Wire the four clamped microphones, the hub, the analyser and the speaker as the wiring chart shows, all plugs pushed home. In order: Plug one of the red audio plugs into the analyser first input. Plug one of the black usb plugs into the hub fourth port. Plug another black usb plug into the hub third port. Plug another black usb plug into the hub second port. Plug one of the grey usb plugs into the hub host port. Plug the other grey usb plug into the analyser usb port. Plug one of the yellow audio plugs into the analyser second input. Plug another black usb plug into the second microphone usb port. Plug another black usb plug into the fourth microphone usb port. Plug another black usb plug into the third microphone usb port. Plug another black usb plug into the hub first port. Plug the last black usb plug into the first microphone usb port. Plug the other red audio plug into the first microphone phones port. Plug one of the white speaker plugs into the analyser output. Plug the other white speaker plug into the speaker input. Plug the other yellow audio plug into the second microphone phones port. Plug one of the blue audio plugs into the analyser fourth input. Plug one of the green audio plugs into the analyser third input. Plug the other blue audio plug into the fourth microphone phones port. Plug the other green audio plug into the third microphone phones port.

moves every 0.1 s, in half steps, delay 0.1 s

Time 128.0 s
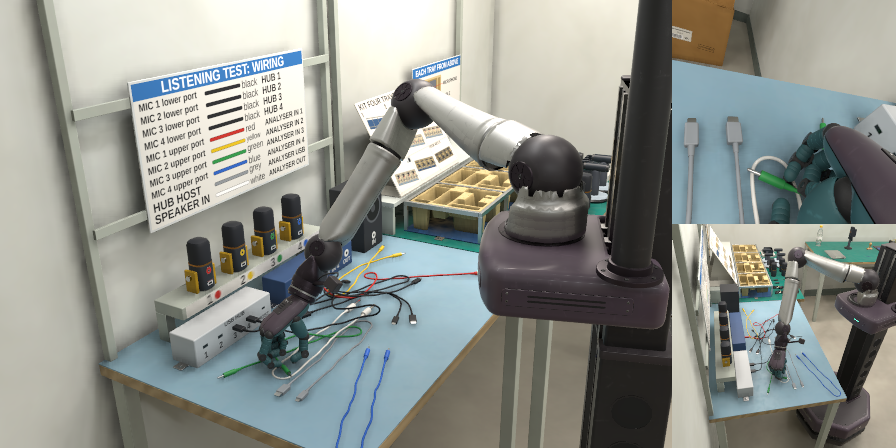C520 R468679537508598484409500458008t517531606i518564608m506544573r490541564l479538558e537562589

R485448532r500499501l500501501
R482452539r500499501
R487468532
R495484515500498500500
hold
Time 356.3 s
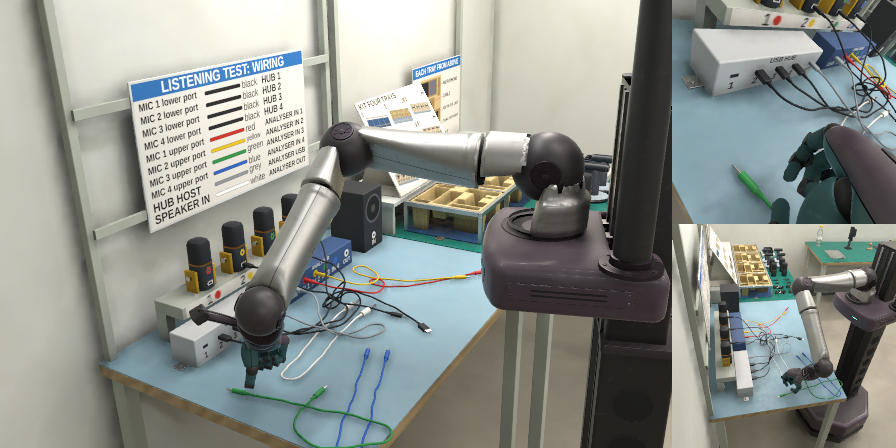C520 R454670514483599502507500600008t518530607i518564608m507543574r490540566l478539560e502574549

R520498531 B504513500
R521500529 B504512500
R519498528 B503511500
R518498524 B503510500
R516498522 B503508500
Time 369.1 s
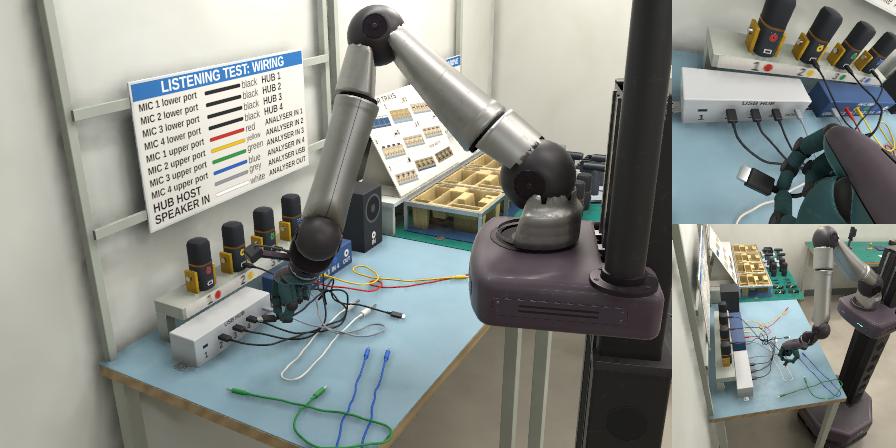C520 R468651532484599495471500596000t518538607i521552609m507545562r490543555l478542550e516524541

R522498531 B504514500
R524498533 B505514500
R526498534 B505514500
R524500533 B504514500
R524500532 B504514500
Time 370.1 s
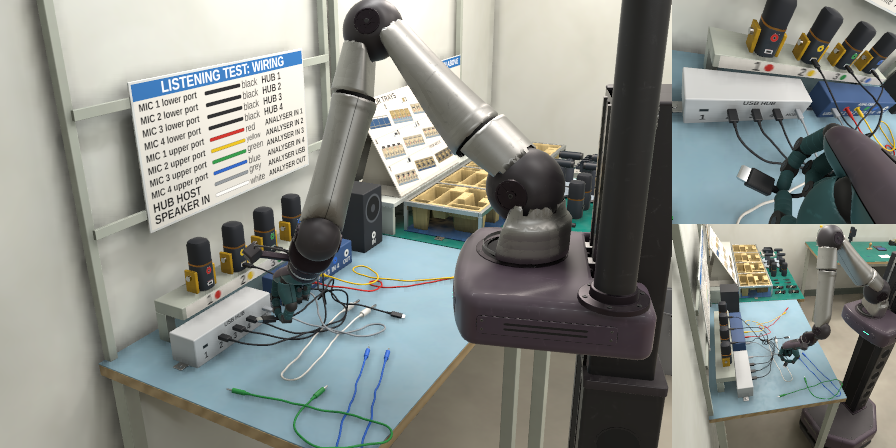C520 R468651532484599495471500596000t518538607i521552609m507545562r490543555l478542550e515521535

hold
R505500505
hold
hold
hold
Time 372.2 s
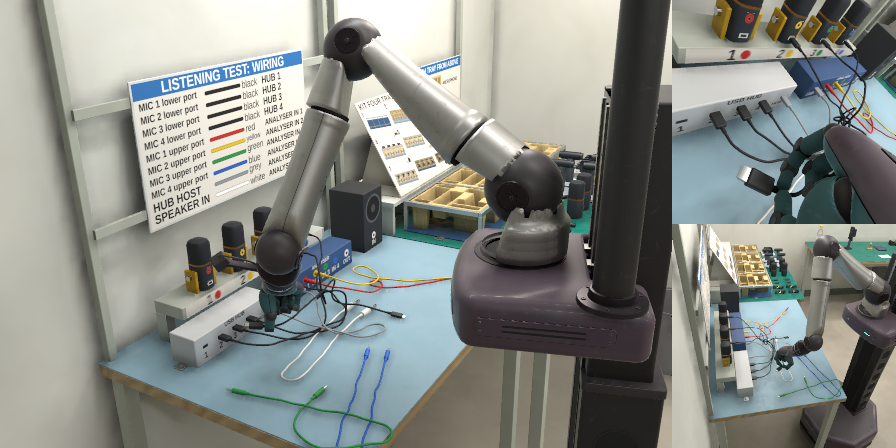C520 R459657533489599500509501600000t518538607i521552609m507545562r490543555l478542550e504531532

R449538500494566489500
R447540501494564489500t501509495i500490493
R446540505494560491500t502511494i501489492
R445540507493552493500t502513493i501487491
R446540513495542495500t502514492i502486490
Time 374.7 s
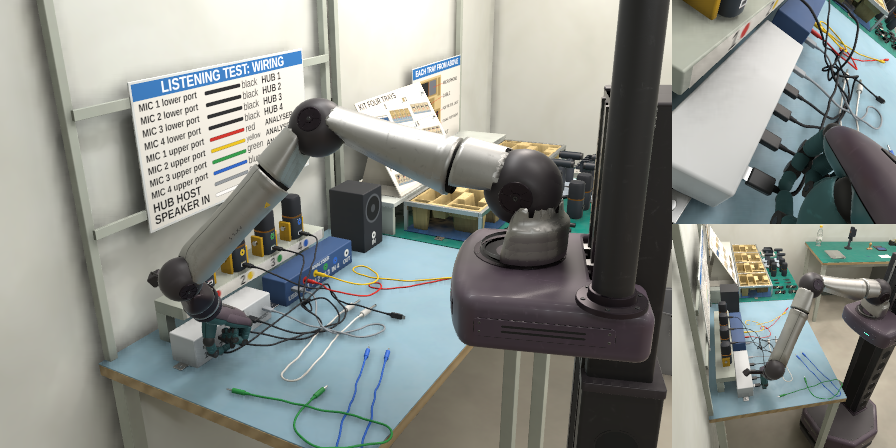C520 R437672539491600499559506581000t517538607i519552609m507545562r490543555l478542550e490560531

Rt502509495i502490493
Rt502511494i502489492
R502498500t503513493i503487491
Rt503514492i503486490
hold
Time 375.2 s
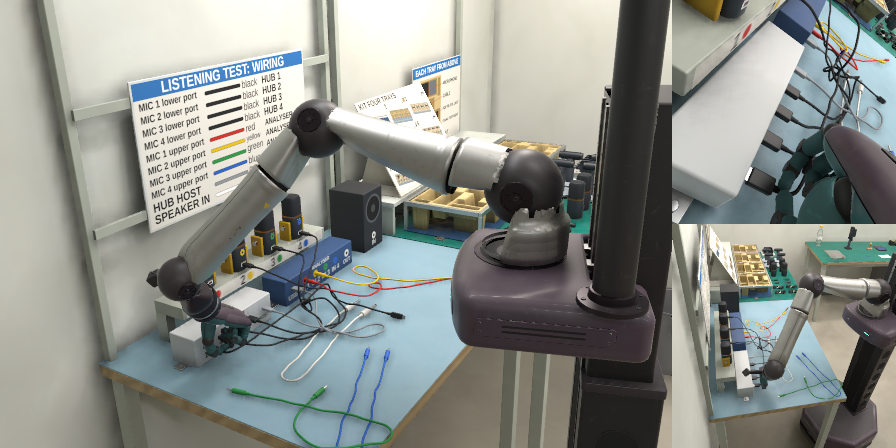C520 R436672539491600499559506581000t516539607i519552609m507545562r490543555l478542550e490560531

Ri503486490
hold
hold
Rt503514491i503485489
R498498502500498500500t503515490i503484488
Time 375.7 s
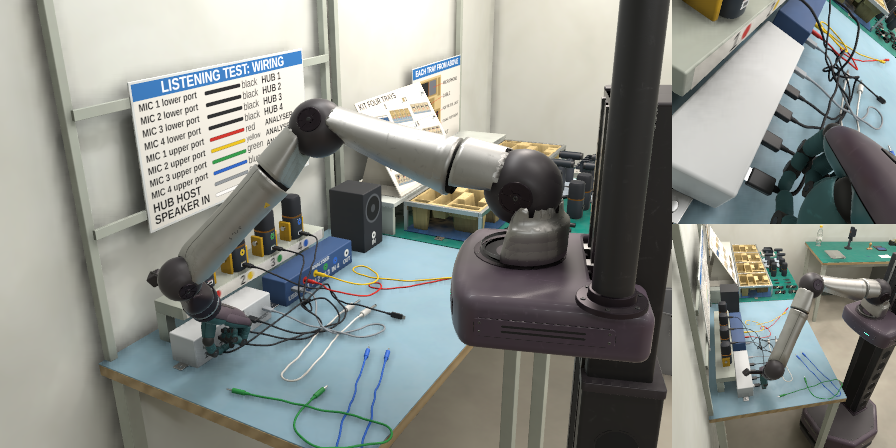C520 R436672539491600499559506581000t516539607i519552609m507545562r490543555l478542550e490560531

R495498505500494500500
R490498508t504517489i504483487
R488498510500496502500t504518488i504482486
R485498511
R483496513t504518488
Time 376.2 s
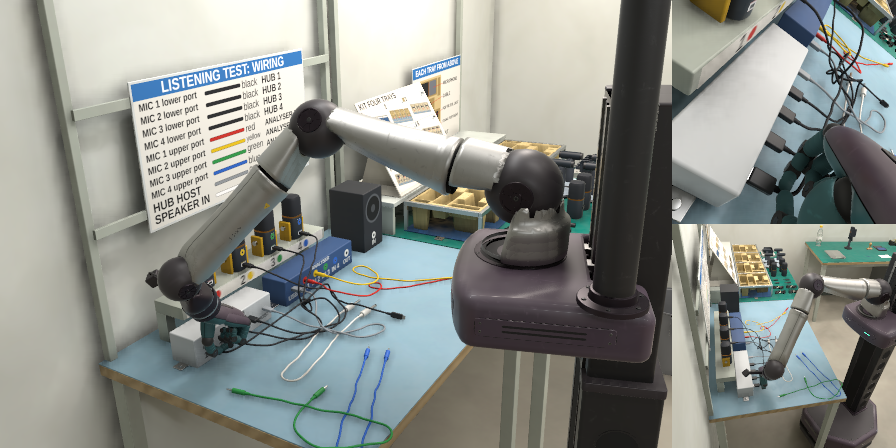C520 R436672539491600499557506582000t516539606i519552609m507545562r490543555l478542550e490560531

R483496515
R483496513
R485496513
hold
hold
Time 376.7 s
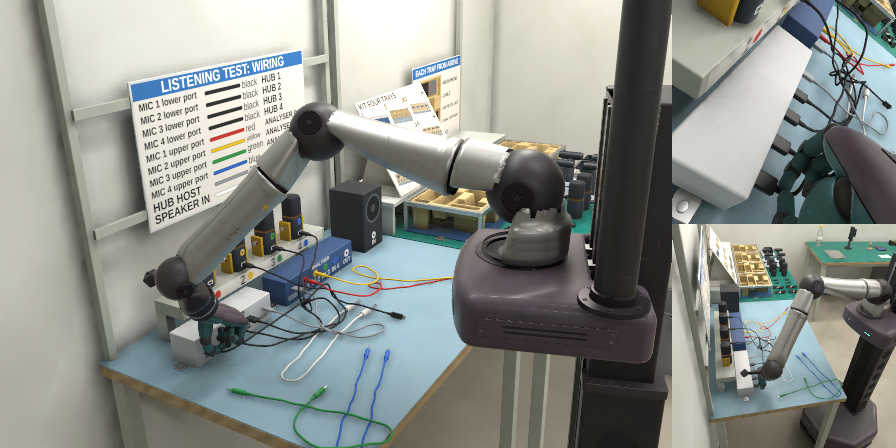C520 R434672540491600498557506582000t515539606i519552609m507545562r490543555l478542550e490561531

hold
hold
R495496505
R500498502r500500501l500500501
R502498500t505512492i503488490m499499503r500499502l501500501
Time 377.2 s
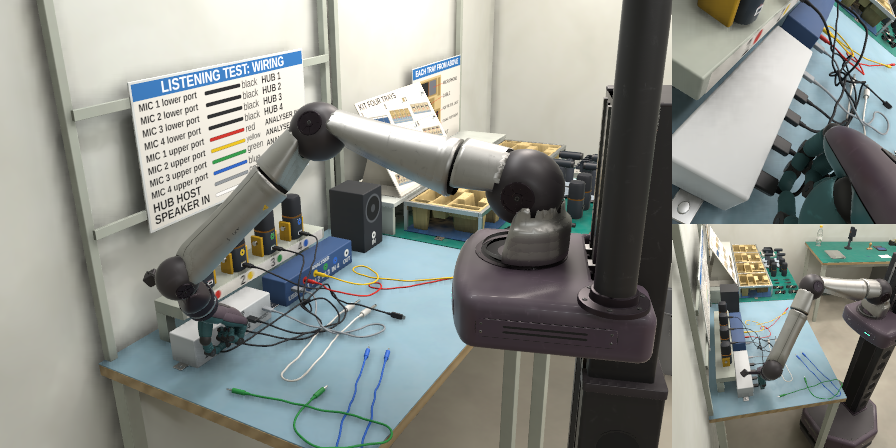C520 R434672540491600499557506582000t514539606i519552609m507545562r490543555l478542550e490561531

Rt504502497i501500496m499498507r500497506l501499503
Rt503494501i499508499m500499506r500498505l502497506
Rt503492502i499509500m500500508r500499507l501498507
Rt501493502i499508501
Rt500496500i499503500m500500504r500499503
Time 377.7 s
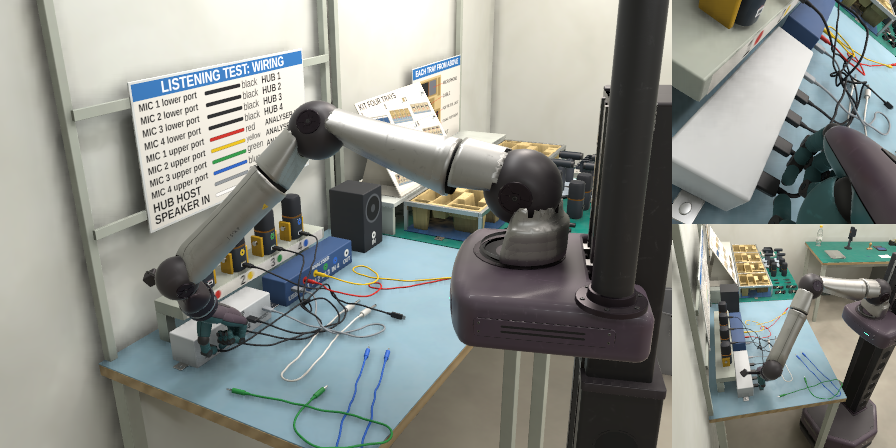C520 R434672540491600499557506582004t518533607i518561608m506543571r490541563l479539558e490560531

Rt500500499r500500502l500500501
R502496500i500499500r500500501
R502482500
R502462500500498500500
R508434502500494500500
R513414505500486500500t500499500i500501500
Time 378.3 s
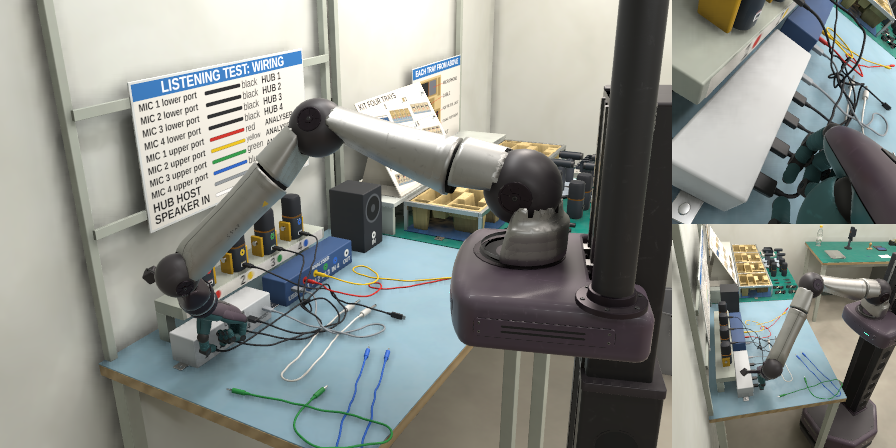C520 R434670540491600499556506582005t518532606i518562608m506543574r490540566l478539559e490559531

R526412513502470500500
R540426523502452500500
R551450529502438500500
R555472530502432500500
R557490530502430502500
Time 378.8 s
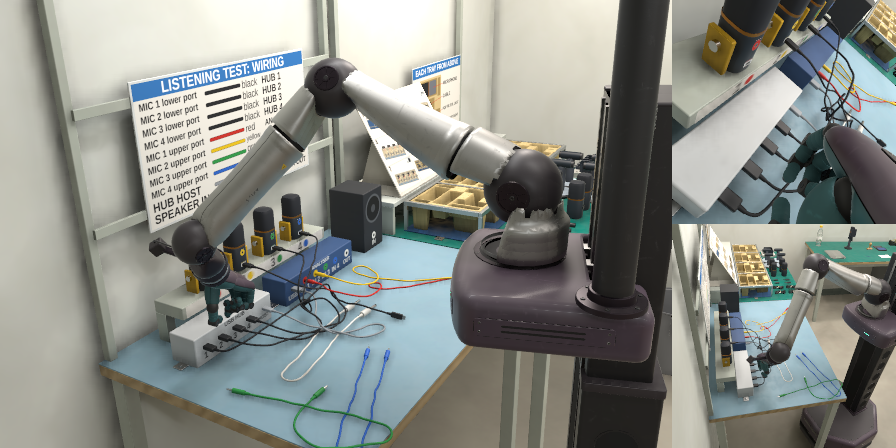C520 R440654544491600497532506595007t518531606i518563608m506543574r490540566l478539559e501539536

R557502530502430502500
R559508531502428502500
R559510529502428502500
R559510529500428502500
R557512528500430502500
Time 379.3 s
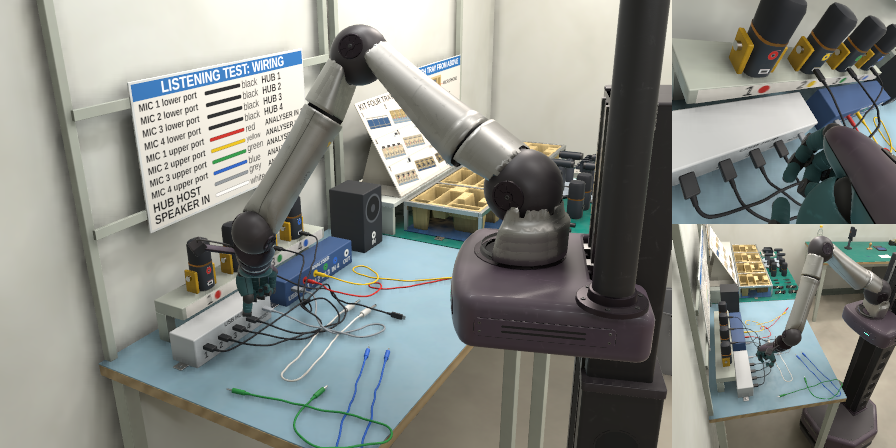C520 R451655550492599494482504598007t518531606i518563608m506543574r490540566l478539559e512529541

R559512529500430502500
R557512528500430502500
R560514527500428502500e581504572
R558514526499428504500
R557514528499428504500
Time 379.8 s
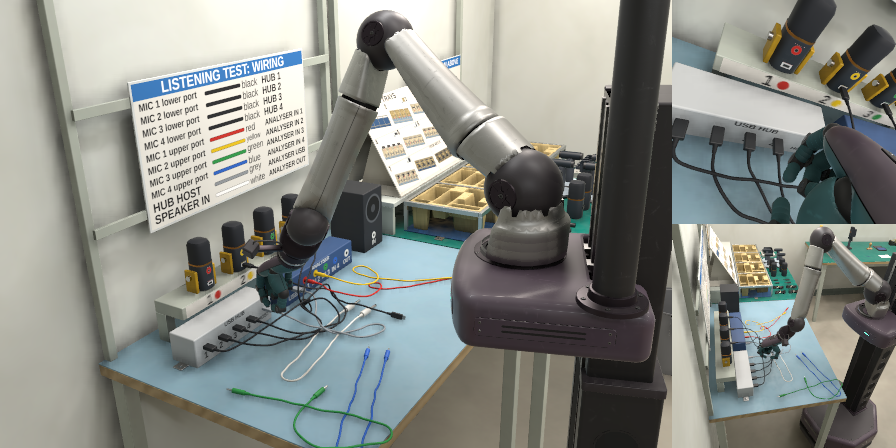C520 R461658555494599491441504581007t518531606i518563608m506543574r490540566l478539559e522527549

R556512528499428504500
R555510530499428504500
R555512530497428504500
R555512532497428504500
R555512532497430504500
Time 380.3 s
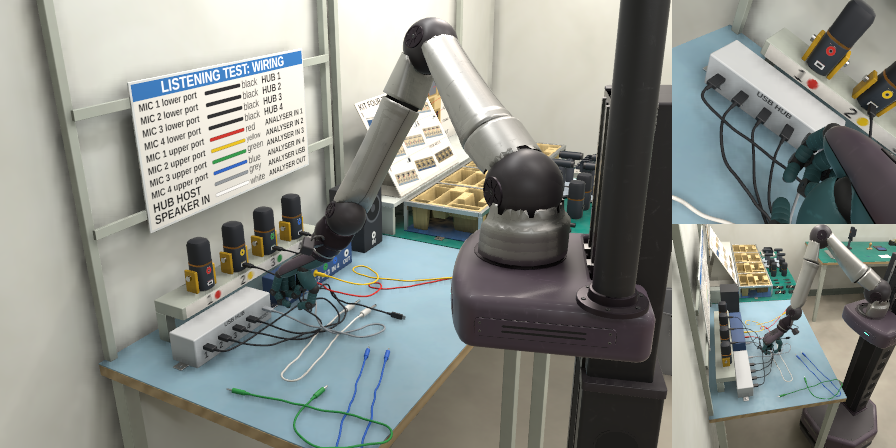C520 R474661561499599488407503538007t518531606i518563608m506543574r490540566l478539559e549535568

R557512532499430504500
R557512532499430504500
R557512532500428502500
R557510532498428502500e577566524
R557510532498428502500
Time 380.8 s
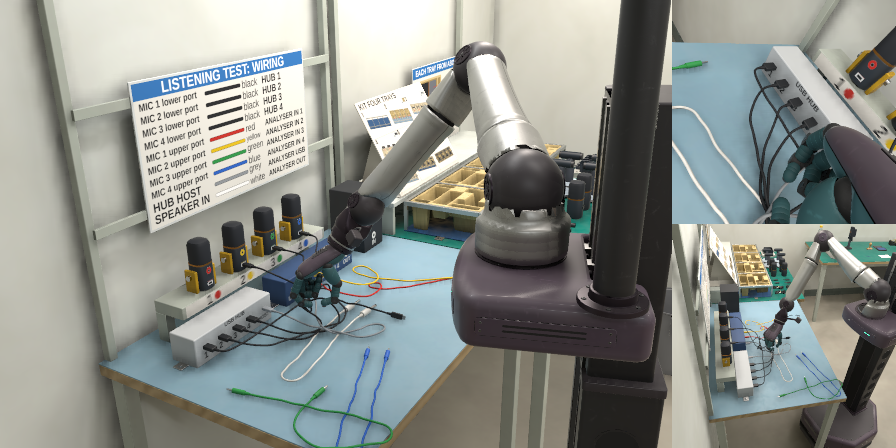C520 R484663567503599487400502494007t518531606i518563608m506543574r490540566l478539559e568546576

R555512530496430501500
R556512528496430501500
R554512527498430500500
R556512528498428500500
R554512527498428500500
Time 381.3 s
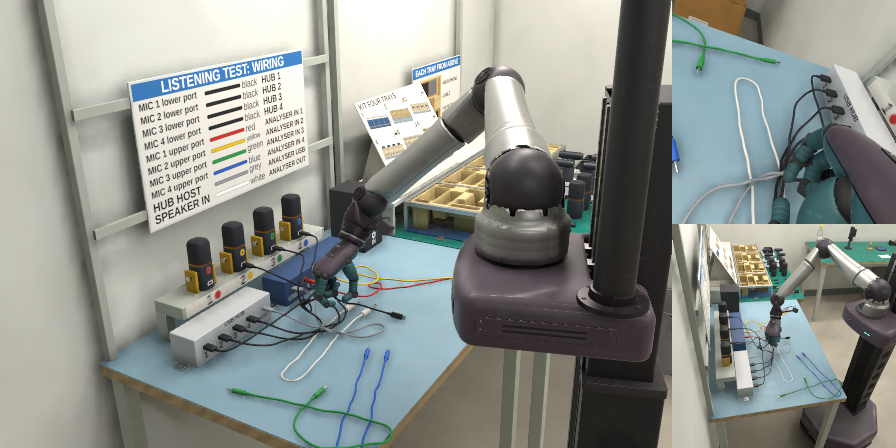C520 R495666573508599489415501447007t518531606i518563608m506543574r490540566l478539559e576557579

R556512526496428497500
R554514525496430497500
R552512525498434498500
R548512522498438498500
R543508519498446498500
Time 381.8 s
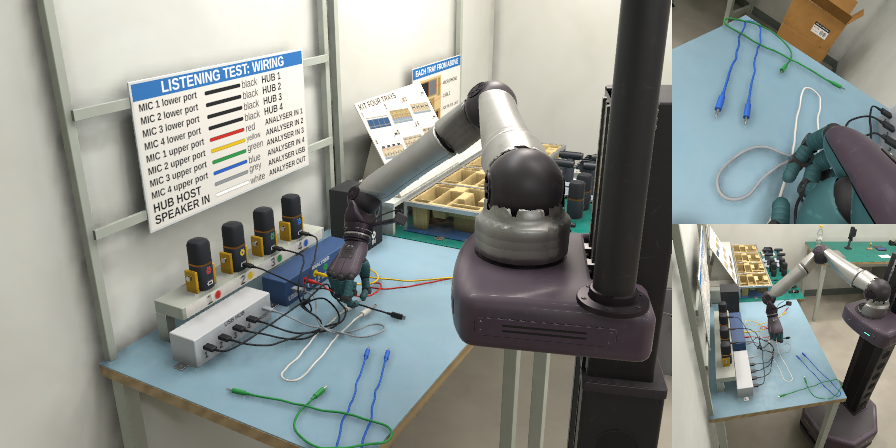C520 R506669579513599493451500413007t518531606i518563608m506543574r490540566l478539559e573564580

R536508516498452498500
R528506512500462498500
R521504508500472498500
R513500505500482498500
R508500502
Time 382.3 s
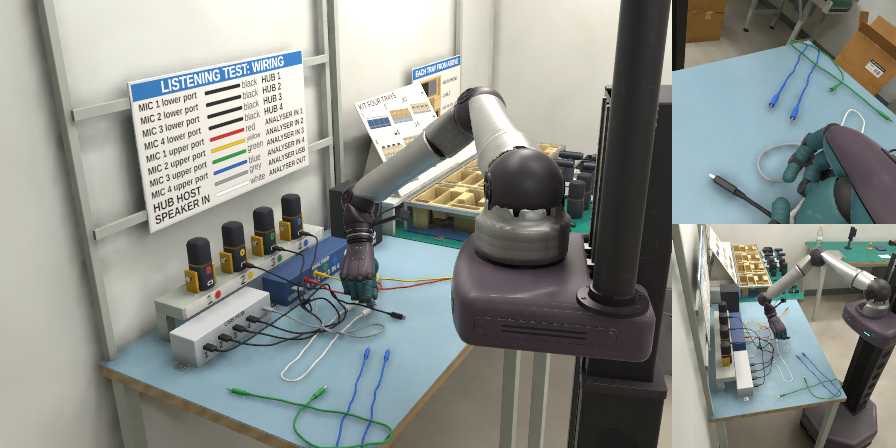C520 R513671583516599497482500402007t518531606i518563608m506543574r490540566l478539559e567566581

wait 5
R501498496
hold
hold
R501498496
hold
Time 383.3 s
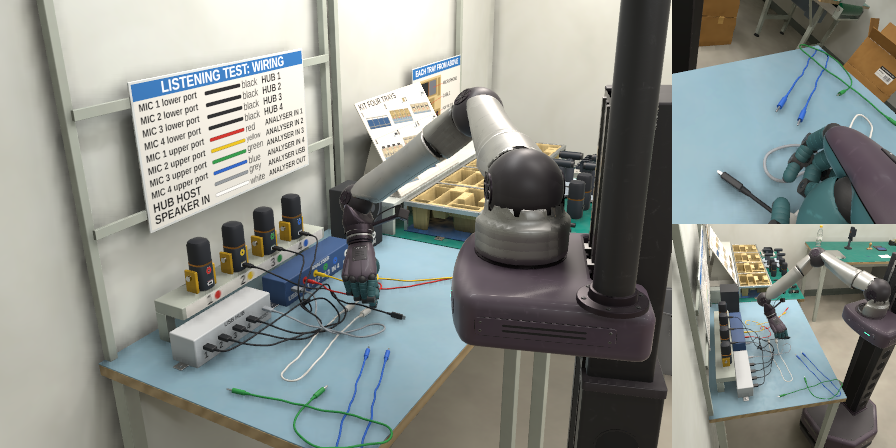C520 R514671583517599497485500401007t518531606i518563608m506543574r490540566l478539559e567566581

hold
R505500497506504499500
R511502496515508499500
R517506495523512497500
R521510496530516494500e518456491
R524512495537518491500e510452490
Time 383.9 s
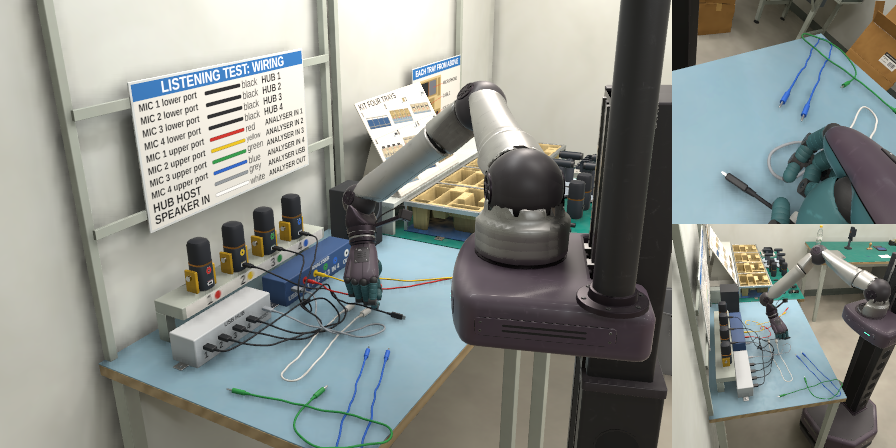C520 R516672583518598505480508402007t518531606i518563608m506543574r490540566l478539559e568563580

R526514495539518490500
R524518495537518491500
R519520496532516492500
R513524497524510495500
R509526498515506495500
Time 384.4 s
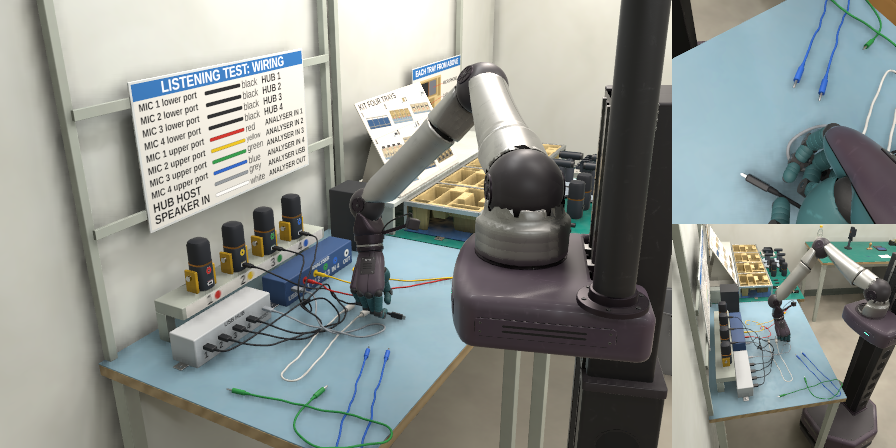C520 R520675584527593525470533410007t518531606i518563608m506543574r490540566l478539559e568554578

R507522497
R502514498
hold
hold
R502502498t500505500i500495500
hold
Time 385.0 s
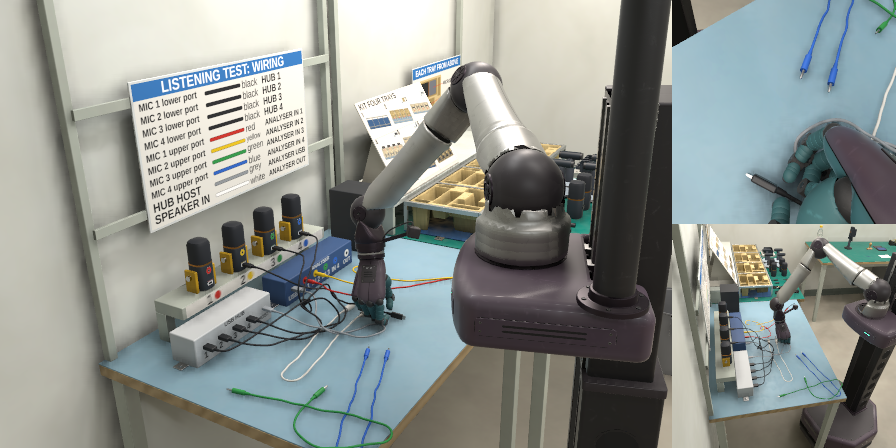C520 R521678584529591529469538413007t518531606i518562608m506543574r490540566l478539559e565554578

Ri501495500
Ri501495500
Rt500501500i501495500
Rt500501500i500495500
Rt500497500i500495499
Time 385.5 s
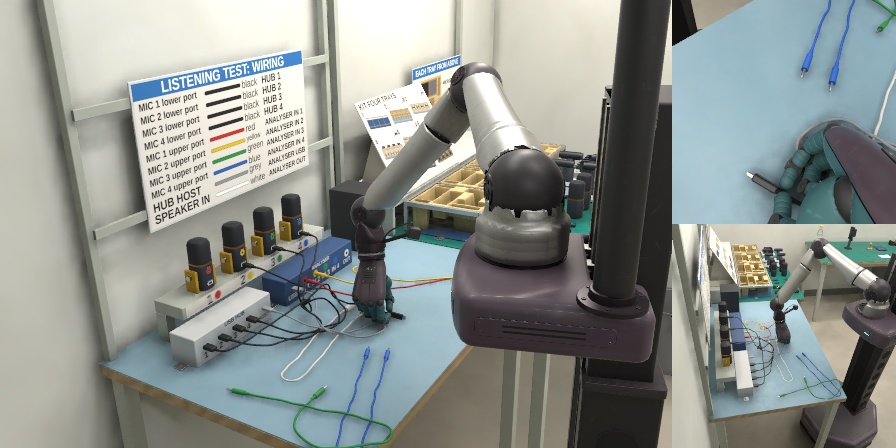C520 R521679584529591529469538413000t518536606i519555608m506543574r490540566l478539559e565554578

Ri501495499
Rt501505497i501496497m500500499r500500499
Rt501512494i502492494m500500497r500500497l501500498
Rt502517491i503488491
Rm500500497r500500497l501501497
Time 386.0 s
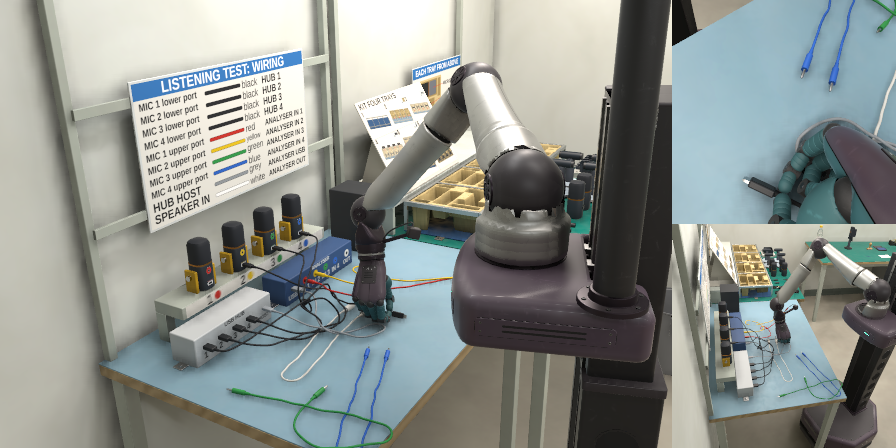C520 R521679584529591529469538413000t518535606i519551608m507543573r490540565l479539559e565554578

Rt502517491i503486490m500500497r500500497
R500496498t502517490m500500497l501500498
R500490498m500500497r500500497l500500498
R500482498
R502472498t502518489i503485489m500500497r500501497l500500498
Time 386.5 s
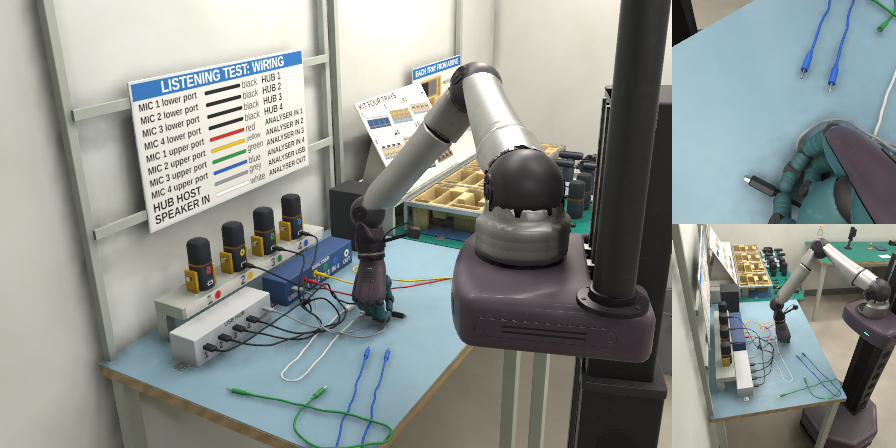C520 R521678584529591529469538413000t518536607i519551608m507543567r490540560l479540554e565553578

R502458498
R502450498m500500497r500501498l500501498
R500458498
hold
Rm500502499r500501499l500501499
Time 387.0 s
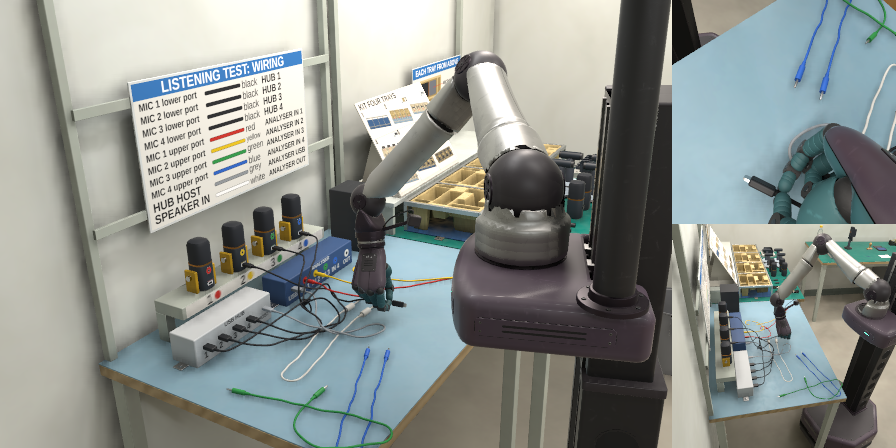C520 R521671584529591529469538413000t518536607i519551608m507543564r490541557l478541552e567548576

hold
hold
R502516500493500503500
R504534503485500505500
R505546505480500508500
